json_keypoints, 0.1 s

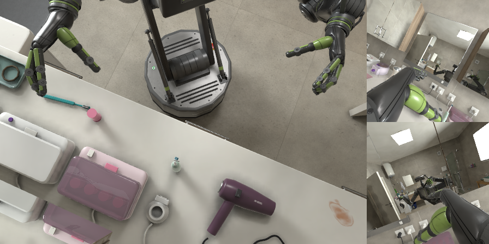R 337 -421 486, 92 7 -38, 22 -91 35, 96, tips 15 -12 123, 21 106 124, 4 106 125, -13 107 122, -28 104 102. L 471 103 363, 12 -96 -24, -93 -2 -36, 96, tips 15 12 123, 21 -106 124, 4 -106 125, -13 -107 122, -28 -104 102. Camera 633 -288 1089, -20 8 -98, 37 93 0
{"right": {"points": [226.2, -429.8, 530.8, 324.4, -368.2, 465.0, 349.5, -473.7, 506.0], "thumb": [14.9, -12.0, 123.1], "index": [21.1, 105.6, 124.3], "middle": [3.9, 106.3, 125.3], "ring": [-12.6, 106.7, 121.6], "little": [-28.2, 104.3, 102.2]}, "left": {"points": [456.6, 218.4, 392.3, 416.3, 101.5, 342.5, 524.7, 104.1, 383.7], "thumb": [15.0, 12.0, 123.1], "index": [21.1, -105.6, 124.2], "middle": [4.0, -106.2, 125.3], "ring": [-12.6, -106.9, 121.5], "little": [-28.2, -104.4, 102.2]}}

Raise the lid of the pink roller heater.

{"right": {"middle": [3.9, 104.3, 125.3]}, "left": {"points": [456.6, 218.6, 392.6, 416.3, 101.7, 342.8, 524.7, 104.4, 384.0]}}
